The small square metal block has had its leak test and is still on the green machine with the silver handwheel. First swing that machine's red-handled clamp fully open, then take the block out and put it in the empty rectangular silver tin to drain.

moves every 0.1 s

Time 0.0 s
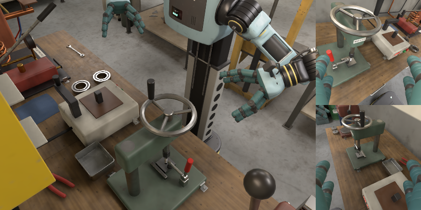C545 R470602441522551417404495472112t519434631i519566631m481566631r481434631e430606550 L552617373414551503489475596112t519566631i519434631m481434631r481566631e626634427

R500500502 L500499501t500499500i500501500m500501500r500499500
L500502499500499499500t500488500i500512500m500512500r500488500
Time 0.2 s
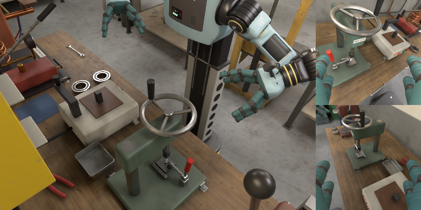C545 R469602441522551417404495472112t519434631i519566631m481566631r481434631e430606550 L552617373414551503489475596112t519565631i519435631m481435631r481565631e626634427

L498506496499498498500t500488500i500512500m500512500r500488500
R500499501 L496514489498495495500t500489500i500511500m500511500r500489500
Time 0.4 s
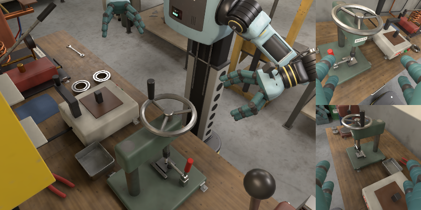C545 R469602441522551417404495472112t519434631i519566631m481566631r481434631e430606551 L552618372414552502487475596094t519555631i519444631m481444631r481556631e626634427

L493522480497491492500t500489500i500511500m500511500r500489500
L489530472497488488500t500496501i500505501m500505501r500495501
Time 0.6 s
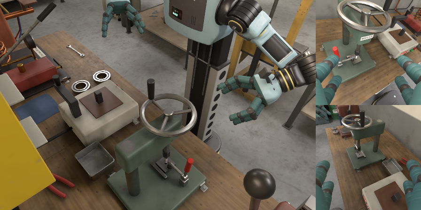C545 R469602441522551417404495472112t519434631i519566631m481566631r481434631e430606550 L551622368417556497481477596083t519549632i519450632m481450632r481550632e626633427

L486534466496485486500t500484500i500524500m500524500r500476500
L483535464496484485500t500497499i500503499m500503499r500497499
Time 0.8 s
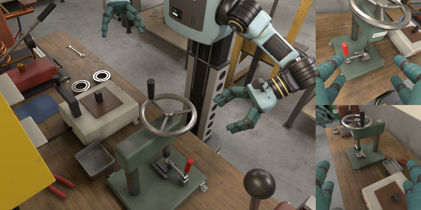C545 R469602441522551417404495472112t519434631i519566631m481566631r481434631e430606550 L548628362422562490472481594066t519542632i519459632m481459632r481541632e627631425

L480535464496483485500i500500499m500500499r500500499
L474535465496483484500
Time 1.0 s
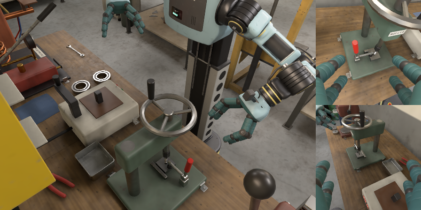C545 R469602441522551417404495472112t519434631i519566631m481566631r481434631e430606550 L545634356429568482462485591071t519544631i519457631m481457631r481543631e627628422

L468536466496483484500
L463534469496484485500
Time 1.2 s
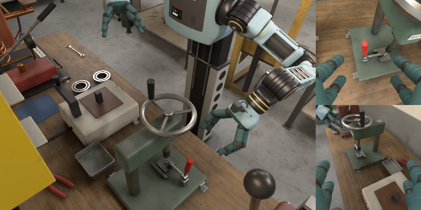C545 R469602441522551417404495472112t519434631i519566631m481566631r481434631e430606550 L540640350437574475453490588074t519545631i519455631m481455631r481545631e626624417

L461531473496485487500
L467525480496488490500
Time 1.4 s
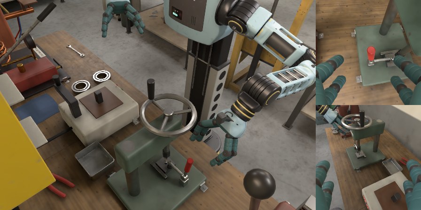C545 R469602441522551417404495472112t519434631i519566631m481566631r481434631e430606550 L533645345445578470446495584074t519545631i519455631m481455631r481545631e624617410

L475517486497491493500
L485510493498495496500
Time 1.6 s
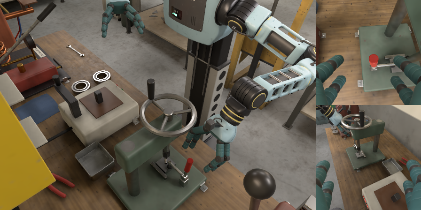C545 R469602441522551417404495472112t519434631i519566631m481566631r481434631e430606550 L529648343450580466442498581074t519545631i519455631m481455631r481545631e622611404

L493504497498497498500
hold
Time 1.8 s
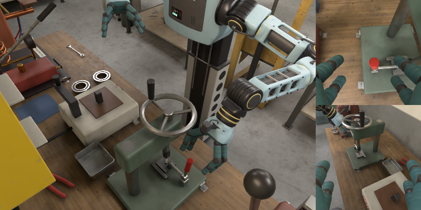C545 R469602441522551417404495472112t519434631i519566631m481566631r481434631e430606550 L528649342452580465441500581074t519545631i519455631m481455631r481545631e621607402

R501500502
hold
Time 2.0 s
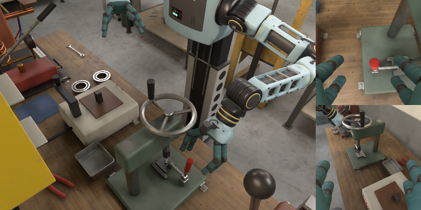C545 R470602441522551417404495472112t519434631i519566631m481566631r481434631e430606550 L528649342452580464440500580074t519545631i519455631m481455631r481545631e620607402

hold
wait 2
L501498503
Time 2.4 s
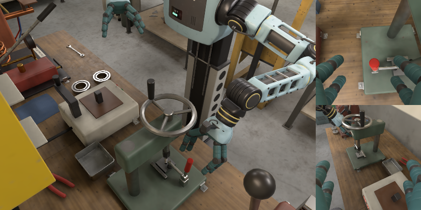C545 R469602441522551417404495472112t519434631i519566631m481566631r481434631e430606550 L528649342452580464440500580074t519545631i519455631m481455631r481545631e620607402

hold
hold
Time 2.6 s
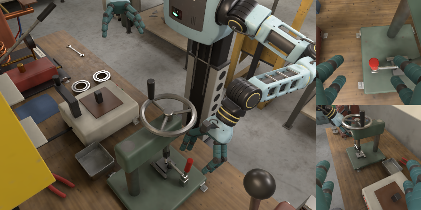C545 R469602441522551417404495472112t519434631i519566631m481566631r481434631e430606550 L528649343452580464440500580074t519545631i519455631m481455631r481545631e621607402

hold
L500499501
L497502498
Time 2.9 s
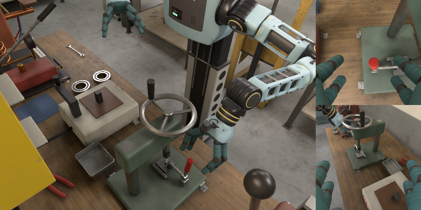C545 R469602441522551417404495472112t519434631i519566631m481566631r481434631e430606550 L528649343452580464440500580074t519545631i519455631m481455631r481545631e621607402

L493505494
L487510488
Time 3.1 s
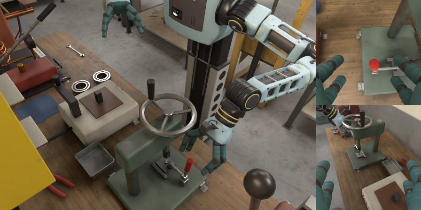C545 R470602441522551417404495472112t519434631i519566631m481566631r481434631e430606550 L527650342452580464441500580074t519545631i519455631m481455631r481545631e620606401

L485512482
L493511478
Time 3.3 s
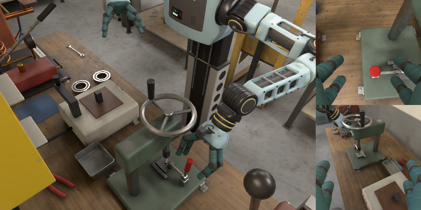C545 R470602441522551417404495472112t519434631i519566631m481566631r481434631e430606550 L525652339452580464441500581074t519545631i519455631m481455631r481545631e617598398

L504507475499499501500
L516506474499498501500
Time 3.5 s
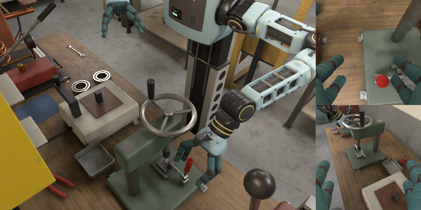C545 R469602441522551417404495472112t519434631i519566631m481566631r481434631e430606550 L524654335452580464440500580074t519545631i519455631m481455631r481545631e614593395

L524505474499497502500
L528510474499496502500
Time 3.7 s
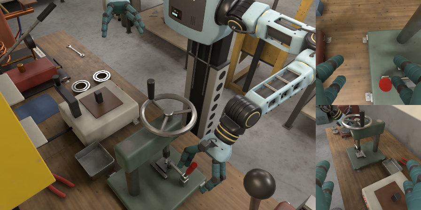C545 R469602441522551417404495472112t519434631i519566631m481566631r481434631e430606550 L527655331451579463439500580074t519545631i519455631m481455631r481547631e614593396

L528514474498496501500
L527521476498496501500r500496500
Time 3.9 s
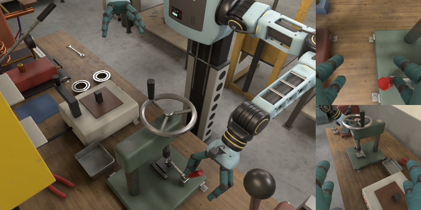C545 R469602441522551417404495472112t519434631i519566631m481566631r481434631e430606551 L532657326451578462438499578074t519545631i519455631m481455631r481548631e615595396

L524524479498496501500r500495500
L520525484498497501500
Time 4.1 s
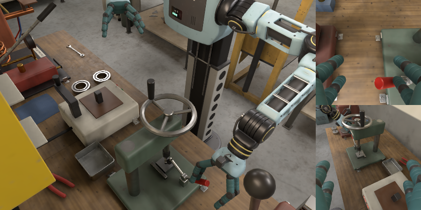C545 R469602441522551417404495472112t519434631i519566631m481566631r481434631e430606550 L536660322451578460436499577074t519545631i519455631m481455631r481548631e614594396

L516523488498497501500r500494500
L511519493r500494500
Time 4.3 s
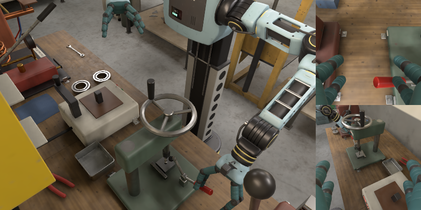C545 R469602441522551417404495472112t519434631i519566631m481566631r481434631e430606550 L538664320451577459435499576074t519545631i519455631m481455631r481548631e613593395

L508515496
L505509498r500495501
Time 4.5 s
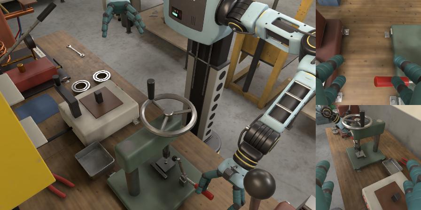C545 R469602441522551417404495472112t519434631i519566631m481566631r481434631e430606550 L540667319451577458434499575074t519545631i519455631m481455631r481545631e612592394

hold
hold
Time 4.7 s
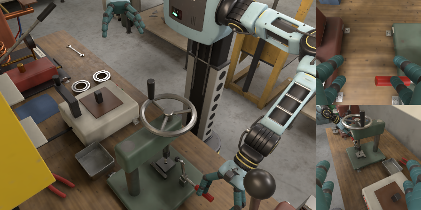C545 R470602441522551417404495472112t519434631i519566631m481566631r481434631e430606550 L540668318451577458434499575074t519545631i519455631m481455631r481544631e611592394

hold
Lr500497500
hold
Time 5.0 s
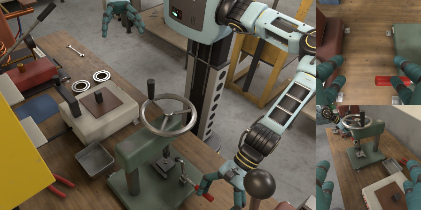C545 R469602441522551417404495472112t519434631i519566631m481566631r481434631e430606550 L540668318451577458434499575074t519545631i519455631m481455631r481544631e611592394

L502499504499500500500
L503497511498500501500
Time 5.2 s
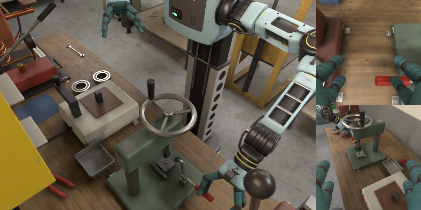C545 R469602441522551417404495472112t519434631i519566631m481566631r481434631e430606550 L540668319451576458434500575074t519545631i519455631m481455631r481544631e612592394

L502496525497501503500e533551528
L501494541495501505500e540569543
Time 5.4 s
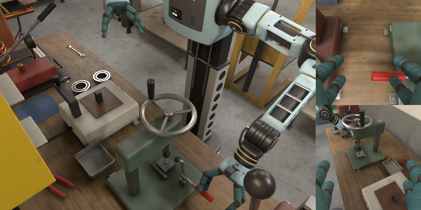C545 R469602441522551417404495472112t519434631i519566631m481566631r481434631e430606550 L540668323450575457435499576074t519545631i519455631m481455631r481542631e616598397

L499494554493500506500r500502500e537568552
L496497562492500507500r500503500
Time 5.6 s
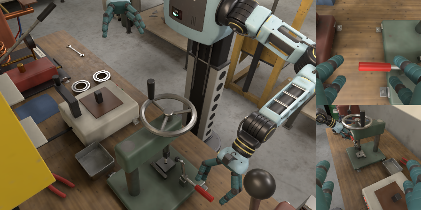C545 R470602441522551417404495472112t519434631i519566631m481566631r481434631e430606550 L540668331447572455435500576074t519545631i519455631m481455631r481543631e623610405

L487503565492499507500
L478509566493500507500
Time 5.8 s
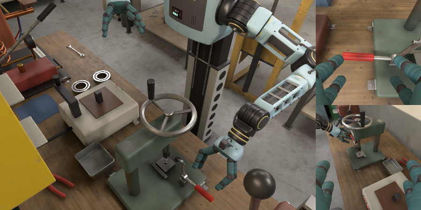C545 R470602441522551417404495472112t519434631i519566631m481566631r481434631e430606551 L538669342445568452435501576074t519545631i519455631m481455631r481544631e627618414

L468513563493500508500
L460516558494500508500
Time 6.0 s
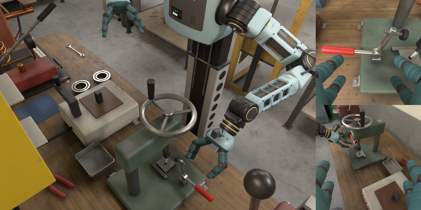C545 R469602441522551417404495472112t519434631i519566631m481566631r481434631e430606550 L533671352443564449434501575074t519545631i519455631m481455631r481545631e628624421

L453517550494500508500
L448516540495500508500
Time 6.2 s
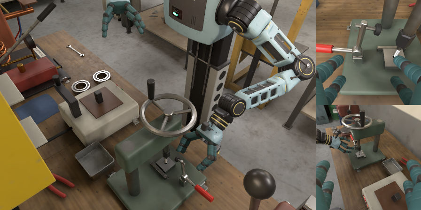C545 R470602441522551417404495472112t519434631i519566631m481566631r481434631e430606550 L526674359440560447434501575074t519545631i519455631m481455631r481545631e626633426

L451513528495500507500e462554528
L460509518e458551532
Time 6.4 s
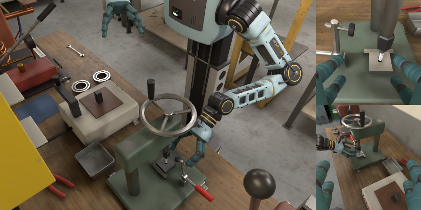C545 R469602441522551417404495472112t519434631i519566631m481566631r481434631e430606550 L518676364438556445434501575074t519545631i519455631m481455631r481545631e620641430

L473506510498500503500e464540530
Le477523520
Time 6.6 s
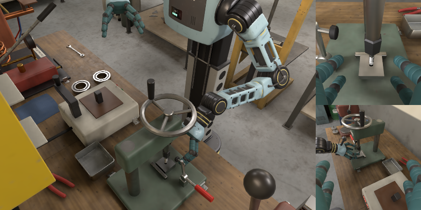C545 R469602441522551417404495472112t519434631i519566631m481566631r481434631e430606550 L513677365438555444434500575074t519545631i519455631m481455631r481545631e614649435

hold
L499499502
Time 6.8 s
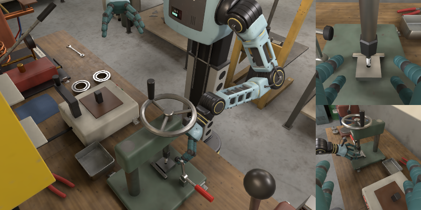C545 R469602441522551417404495472112t519434631i519566631m481566631r481434631e430606550 L513677365437555444434500575074t519545631i519455631m481455631r481545631e611651437

hold
hold
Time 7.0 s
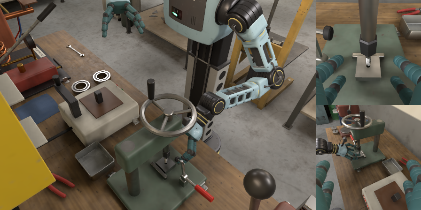C545 R469602441522551417404495472112t519434631i519566631m481566631r481434631e430606550 L513677365437555444434500575074t519545631i519455631m481455631r481545631e611651438

L498502498t500495501i500504500m500504500r500495500
L494505495
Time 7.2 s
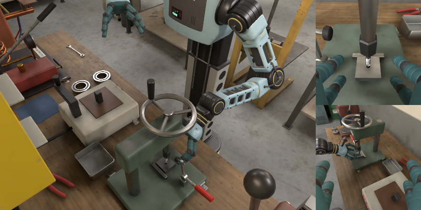C545 R469602441522551417404495472112t519434631i519566631m481566631r481434631e430606550 L512678365437554444434500575070t519543631i519456631m481456631r481543631e611652438

L490509492t500496500i500504500m500504500r500496500e486507496
L487512490t500492499i500512499m500512499r500489499e481509496
